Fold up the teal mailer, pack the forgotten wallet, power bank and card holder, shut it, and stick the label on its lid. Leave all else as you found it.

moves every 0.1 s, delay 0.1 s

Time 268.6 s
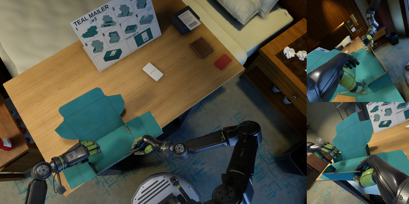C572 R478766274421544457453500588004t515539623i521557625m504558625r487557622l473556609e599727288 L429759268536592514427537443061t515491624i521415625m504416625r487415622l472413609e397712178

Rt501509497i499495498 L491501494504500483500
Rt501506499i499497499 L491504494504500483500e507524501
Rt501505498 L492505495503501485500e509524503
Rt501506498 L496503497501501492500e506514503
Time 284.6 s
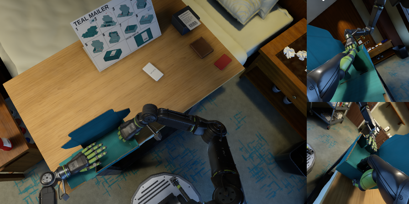C572 R471771293491600502416493446023t515528623i521566625m504566625r488566622l473566609e565739291 L431780264557578526438561451028t549394574i527357597m505346602r482355598l460377585e407738174

Rt501512497i500496499r500499500l500498500 Ll499500500
Rt501512497i500495499 Ll499501501
R500500499t501518495i500493498m500495499r500499500
R501500499t501519494i500492498r500498500l500499500
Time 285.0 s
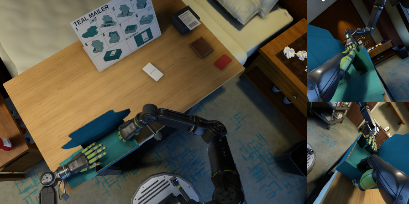C572 R471771293491600502416493446022t515528623i521565625m504565625r488565621l473564609e565739291 L431780264557578526438561451028t550394574i527357597m505346602r482355598l460376584e407738174

R502500500t501520494i499491498m501494498 Lt500501501l499500500
R502500500t502521493i499490497m501493497l500499500 Lt501501501
Rt502521493i499489497m501492497r500497499l500499500 Ll500501500
Rt502522492i500488496r500496499
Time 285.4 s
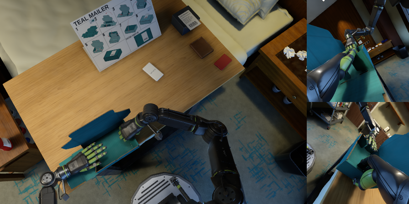C572 R472771293490599502416493446020t515531623i521565625m504565625r487565622l473563609e566739291 L431780264557578526438561451028t549394574i527357597m505346602r482355598l460375583e407738174

R500499499t502523492m500491498l500499500
Rt502524491i500487496m500491497 Ll500502502
Rt503525490 L501504499t500500501
R501498499t503526490i499486496r501496499 Ll500502502
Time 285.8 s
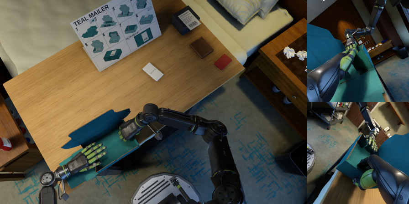C572 R472771293490599502416493446019t515531623i521564625m504565625r487564621l473562609e566739291 L431780264557578526438561451028t550394574i527357597m505346602r482355598l460377584e407738174

Rt503527489 Lt501501501l500502502
R500498500
R500498500t503529488i500485495m501490496r500496499
Lt503502501l499501501
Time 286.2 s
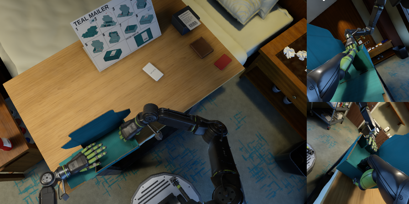C572 R472771293490600502416493446018t515531623i520564625m504565625r488564621l473562609e566739291 L431780264557578526438561451028t551394574i527357597m505346602r482355598l461378585e407738174

Rt503530487i500484494r500495498 Lt502502501
Rt503531486i499484494m500490496 Lt503502501
Rt503533485i499483494m500489496l500498500 Ll499500501
hold
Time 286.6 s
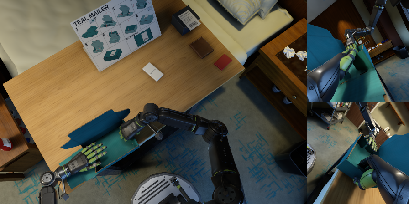C572 R472771293490600502416493446013t515534623i521561624m504561624r488561620l473562609e566739291 L431780264557578526438561451029t552395574i527357597m505346602r482355598l460378585e407738174

Rt504532485i500484495m500490497r500497499l500498500 Lt502501501
Rt503526487i499485495m500491497r500499500l500497500
Rt504527487i499484494m500490496r500498500 Lt500501502l500500501
R499498499t504528486m501490496 Lt499500502
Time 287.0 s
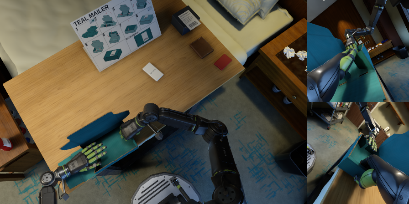C572 R472771293490600502416493446004t515539622i520558624m504558624r488560620l473560610e566739291 L431780264557578526438561451029t553395574i527357597m505346602r482355598l460378585e407738174

Rl500497499 Lt498500501
R499498499 Lt498500501l500502503
Rr501497499 Ll500503503
R499498499 Lt498500501
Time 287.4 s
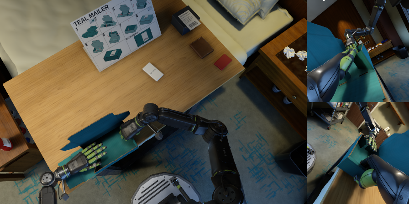C572 R472771293491600502416493445004t515539622i520557624m505558624r488559620l472559609e566739292 L431780264557578526438561451028t552395574i527357597m505346602r482355598l460378586e407738174

Lt499501501
Ll500499499
Ll499498498
Ll499498498
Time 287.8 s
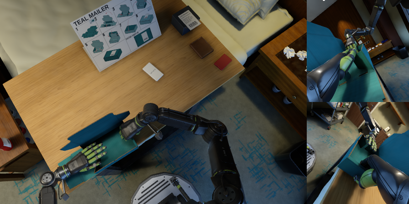C572 R472771293491600502417493445004t515539622i520557624m505558624r488559620l472559609e566739292 L431780264557578526438561451028t550395574i527357597m505346602r482355598l461378587e407738174

Rt503529486l502498499 Lt503501502l499499498
R499498499499500501500t503526488i500487495m500492497 Lt502501502
R500500500496500506500t502521491i500490496m499493497r500499500 Lt500500501
R501502500493500512500t501517493i500492497m499494497l501500500 Lt498500501
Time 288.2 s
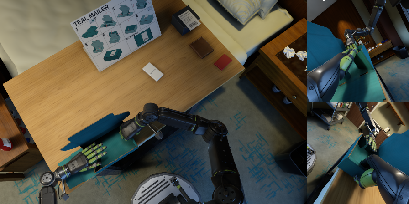C572 R472771293489599501417492445004t515539622i521557624m505558625r488559620l474559609e566739292 L431779264557578526438562451029t553395575i527357597m505346602r482355598l460377586e407738174

R503504501492500514500t501514495i499493498m500495498
R503504502491499514500t500513495i499494498m501496498
R502505502491499514500t500511496i500494498l500499499 Lt499500501
R502507501492500513500t500509497i500494498 Ll499499497
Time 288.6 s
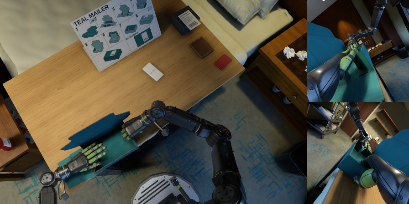C572 R472772293470595488422469446005t515539622i521558625m504558625r488560621l474562610e571744288 L431780264557578526438561451029t551395575i527357597m505346602r482355598l460377586e407738174

R502510501493500511500t500508498i500495498m500496498 Ll499499497
R502512502495501508500i500496499l500498499 Lt501501500l499499496
R503512502m500499499r500499500 Ll499498495
R503512502498501502500t502513496i499493498m500498499r499500500l499499500 Lt503502500l499498495
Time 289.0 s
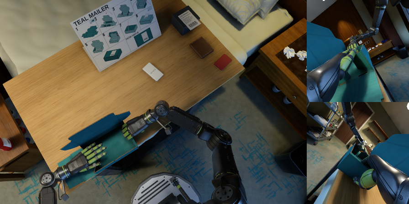C572 R472772293458589481427455448009t515535623i521561625m504557624r488559621l474565609e573748284 L431780263557578526439561451028t550394574i527357597m505346602r482355598l460376584e407738174

Rl499500500 Lt502501501l499500498
Lt501501502l499500499
hold
R502510501t502515495i500490498m500496499 L501500500
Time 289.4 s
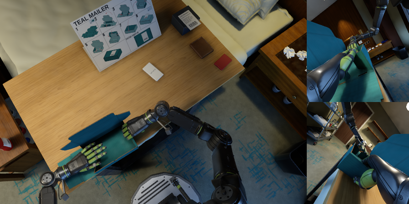C572 R472772293458589481427455448009t515536623i520561624m504558624r487560621l473567609e573748283 L431780263558578525439561450028t550394574i527357597m505346602r482355598l459376581e407738175

R502506501t504525489i500485495m500493497r501497499 L500483498l501500501
R502501501t504529487i500483494m500492497 L497465495e488484487
R501497500 L490461484t502501501l501501502e485480479
R500492499m501491496r500497499l500499500 L482465473t504501500l501501503e487481473
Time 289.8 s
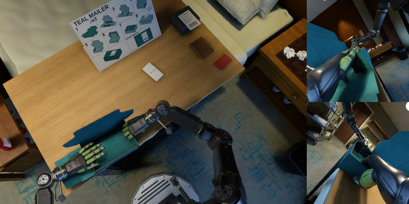C572 R473772294458589481427455449005t515539622i521558624m504558625r488559621l473566609e574748283 L430771262558578525439561450029t550395575i527357597m505346602r482355598l460376581e405735172

R501492498t504528486i499485494m501490495l500499500 L478472465t504501499l500502503e490483470
L478478465t503500499l500502503
L486487478l500501502
R501499499500499501500
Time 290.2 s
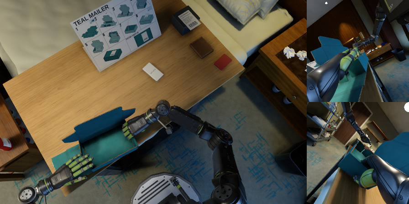C572 R472771293458588480427454449004t516539623i522558624m505557625r488558621l473565609e574748284 L420760248557578525439561450030t555396575i527357597m505346602r482355598l460378585e400727159

R504502496500496501500 L501499500
R508503492500493500500
R507502493
hold
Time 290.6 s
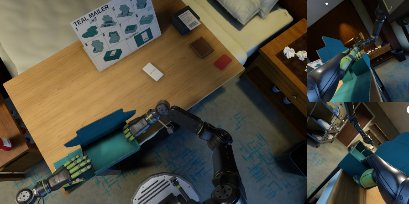C572 R474772291459588478431454445004t516539623i522558624m505557625r488558621l473565609e574748283 L420760248558578525439561450030t555396575i527357597m505346602r482355598l460377585e400726158

hold
hold
Rt502528487i498484494l500499500
hold
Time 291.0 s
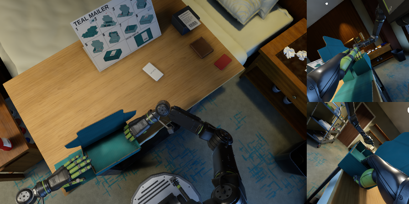C572 R474772291459588478431454445004t516539623i522558624m505557625r488558620l473565609e574748283 L420760248558578525439561450030t555396575i527357597m505346602r482355598l460377585e400726158

R501499499 L502499499
R502499499
hold
L501499499
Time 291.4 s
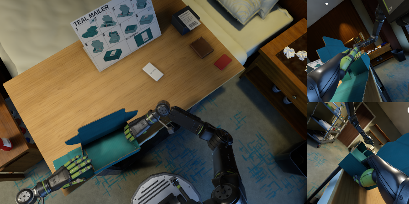C572 R475772291459588478431454445004t516539623i520559625m505557625r488557620l473564609e574748283 L420760248558578525439561450030t555396575i527357597m505346602r482355598l460377585e400726158

hold
hold
R500498499501498499500t501527486i500483493l500499500
R499498498502496496500
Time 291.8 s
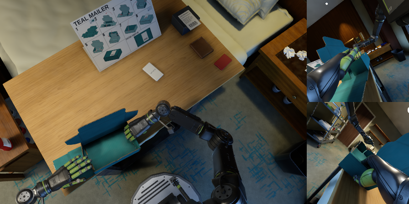C572 R475772291459589478431454444004t516539623i520559625m505557625r488557620l473564609e574748283 L420760248558578525439561450030t555396575i527357597m505346602r482355598l460377585e400726158

R498498498503496495500
R499498499503496495500
R499497499504496495500
R499497498504496495500
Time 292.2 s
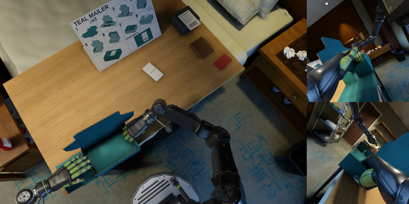C572 R474772291468592479431462438004t516539623i520559625m505557625r488558620l473563609e571746286 L420760248558578525439561450030t555396575i527357597m505346602r482355598l460377585e400726158

R499498498503497495500
R500498499503497495500
hold
hold
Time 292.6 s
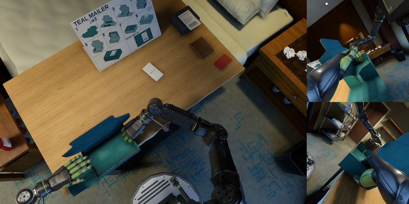C572 R474771290476596483432471433004t516539623i520559625m505557625r488558620l473563609e568743288 L420760248558578525439561450030t555396575i527357597m505346602r482355598l460377585e400726158

hold
R501500499
R501501499t500521490i500487495m500492496r500499500
R501501499t500507498i500496499m500497499r500499500
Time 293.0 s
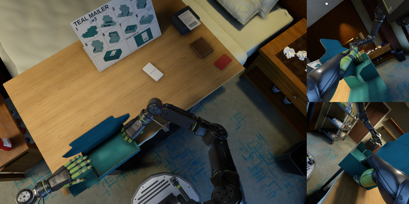C572 R474772290476596483431471433004t516539623i520559625m505557625r488558620l473563609e567743289 L420760248558578525439561450030t555396575i527357597m505346602r482355598l460377585e400726158

Rt500499500i500501500m500501500r500501500l500501500
Rt500497500i500503500m500503500r500504500l500504500
Rt500496500i500505500m500505500r500505500l500506500
Rt500488500i500511500m500511500r500510501l500508500
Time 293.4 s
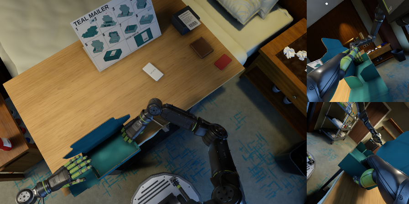C572 R474772290476595483432471433010t516536623i520561625m504560625r488560620l473565609e567743288 L420760248558578525439561450030t555396575i527357597m505346602r482355598l460377585e400726158

Rt499488500m500509500
Rt499491500i500504500r500506501
Rt500497500
Rt500499501
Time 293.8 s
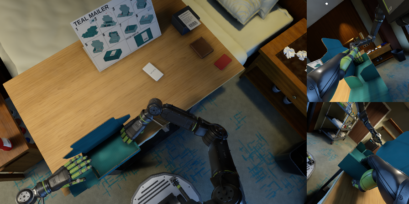C572 R474772290476595483432470433030t515525623i520570625m504569625r487569622l473572609e567743288 L420760248558578525439561450030t555396575i527357597m505346602r482355598l460377585e400726158

Rr500501500
hold
R501496500i501500500
R501480499503504498500
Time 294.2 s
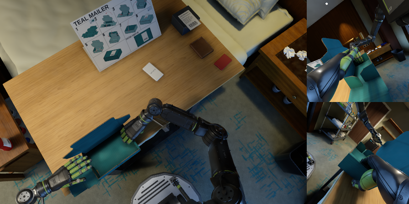C572 R474772290476595483432471433031t515524624i520569625m504569625r487570622l473572609e567743288 L420760248558578525439561450030t555396575i527357597m505346602r482355598l460377585e400726158

R501463498506508496500
R501454496507509495500e505477515
R502456498506509495500e502476515
R505472507503506497500e501484509
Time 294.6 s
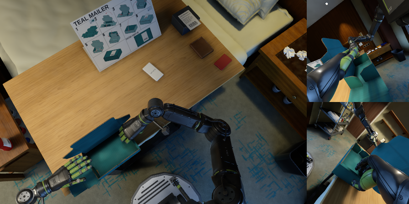C572 R474757290480598493423480439030t515524624i521569625m504569625r487570622l473572609e569737292 L420760248558578525439561450030t555396575i527357597m505346602r482355598l460377585e400726158

R508489514501502499500
R506502511
R503509504
R501512500
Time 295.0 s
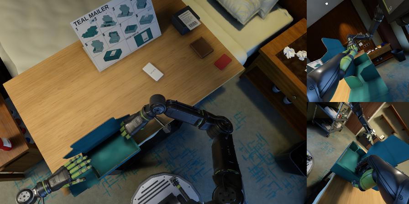C572 R476754294482598496421483442030t515524624i521569625m504569625r487570622l473572609e571733295 L420760248558578525439561450030t555396575i527357597m505346602r482355598l460377585e400726158

R501513499 L501498499
R501513499
R501512500
R501508500m500500501
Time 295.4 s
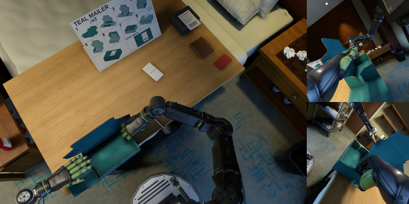C572 R476759294481598495421482441030t515524624i521569625m504569624r487570622l473572609e571735293 L420760248558578525439561450030t555396575i527357597m505346602r482355598l460377585e400726158

R502507500
Rm499501502
Ri499501501
Rm499501503
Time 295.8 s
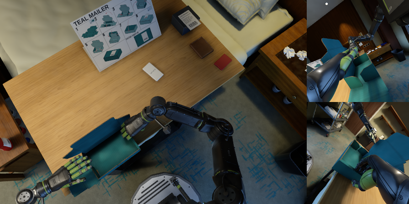C572 R476759294480598495421481442030t515524624i521569625m504569624r487570622l473572609e571736293 L420760247558578525439561450030t555396575i527357597m505346602r482355598l460377585e400726158

hold
Rm500501502
hold
R500504499t500495500i500506500m500506501r500505500l499505500
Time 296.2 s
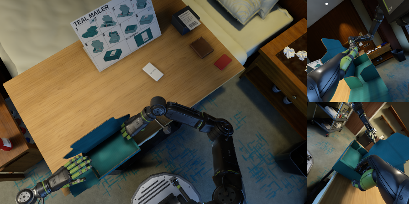C572 R476759294480598495421481441030t515524624i520569626m504569625r487570622l473572609e571736293 L420759247558578525439561450030t555396575i527357597m505346602r482355598l460377585e400726158

R491492494504502495500i501507500m500507501
R479480488507503492500i501507500m500508501
R466478481510504490500i500502500m500503500
R462488477513505489500i500499500m500499499
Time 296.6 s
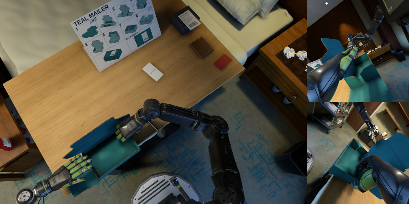C572 R470754291488599502418491443042t515519624i521576626m504576626r487575622l472577609e566733295 L420760248558578525439561450030t555396575i527357597m505346602r482355598l460377585e400726158

R463503478514505489500
R470516482513505489500
R482532489510504492500i500499500
R495541495507502495500
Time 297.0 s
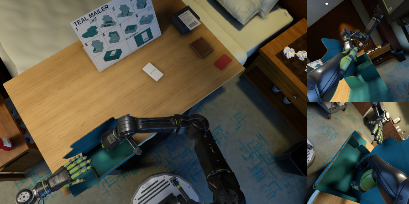C572 R456758283506598521415516450041t515519624i521575626m504575625r487575622l472577609e545729295 L420760247558578525439561450030t555396575i527357597m505346602r482355598l460377585e400726158

R501538499503501498500
R502528500
R502521500
R501517499
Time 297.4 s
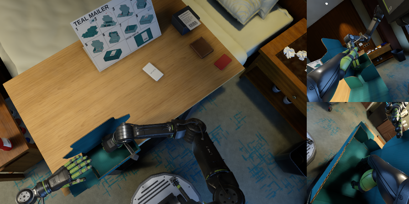C572 R455773283508596525414520452040t515519624i521573625m504575625r487575622l472577609e543734292 L420760248558578525439561450030t555396575i527357597m505346602r482355598l460377585e400726158

R503514501
Ri501506501
R506512503i501509502
Ri501510502
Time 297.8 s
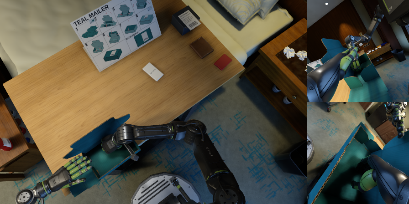C572 R454774282506597525414518452038t515519624i520568623m504575625r487575622l472577609e543735291 L420759247558578525439561450030t555396575i527357597m505346602r482355598l460377585e400726158

Ri501511503
Ri501512503 Lt511508504i499505505m500503502
Ri502513503 Lt523533520i497514514m500511510r501505505l501501501
Ri502514503 Lt514563538i495528522m499525518r503514513l504505507
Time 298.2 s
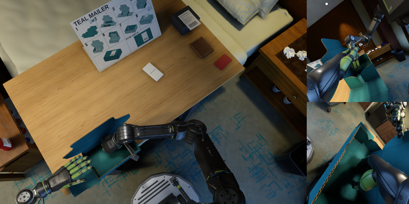C572 R454773283506597524414517452038t515519624i520569624m504575625r487575622l472577609e544735291 L420759247558578525439561450031t561400577i526359600m505349604r482355598l460377585e400726158

Ri502515503 Lt480586545i495530520m499536519r504527519l508512513
Ri502516503 Lt442586531i497520512m500533513r504525516l509514513
Ri502517503 Lt449557513i499512506m500521506r502517509l507509508
Ri502517503 Lt466530499m500510502r502513505
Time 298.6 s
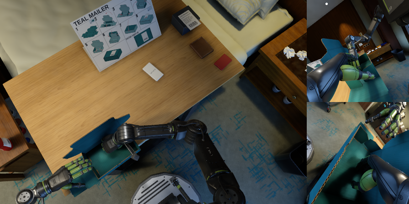C572 R454773283506597524414517452038t515519624i521570624m504575625r487575622l472577609e544735291 L420759247558578525439561450091t538494626i521389622m504387624r486382618l469390598e400726158

Ri502518502 Lt487511497r501509503l502505503
Ri502519502 Lm500502500
Ri502520502 Lt497501499
Ri501521501 L498500505
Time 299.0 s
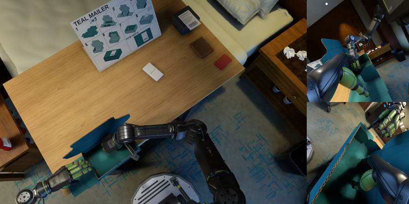C572 R454773283506597524414517452038t515519624i521570625m504575625r487575622l472577609e544735291 L420759247558578525439561450096t516512623i521394624m504394626r488393622l472399604e400726158

Ri501522501 L495500508
Ri502522501 L494499510
Ri502523501 L493499510
L493500510
